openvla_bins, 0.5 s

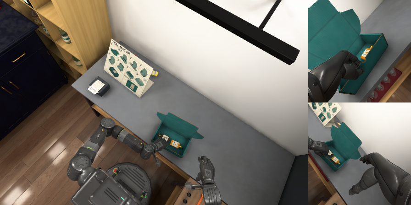R 249 370 1000, -6 30 95, 23 -92 31, 96, tips 15 -12 123, 21 104 125, 4 106 125, -13 107 122, -28 104 103. L 63 319 1303, 7 30 95, -83 55 -11, 0, tips 18 -43 124, 21 -57 126, 4 -50 124, -12 -46 120, -27 -51 110. Base. Camera 1374, 8 -40 -91

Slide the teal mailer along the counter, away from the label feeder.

128 128 128 128 128 128 255 128 128 128 128 128 128 128 128 128 128 128 128 128 128 128 129 128 128 127 129 129 8 129 144 133 129 114 132 128 123 129 128 123 128 128 124 128 128 128 128
